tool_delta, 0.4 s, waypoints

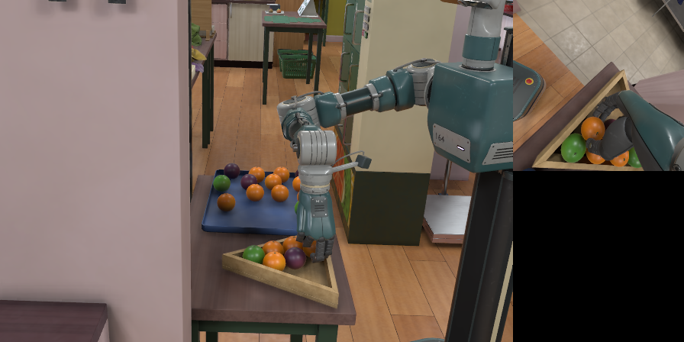R 146 598 1079, -8 87 48, 16 49 -86, 37, tips 15 19 124, 23 71 126, 6 71 125, -10 43 55, -22 42 50. Camera 1419, 1 37 93, 100 -3 0

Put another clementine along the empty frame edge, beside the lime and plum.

R500500500500500500499t500499500r500500500l500500500
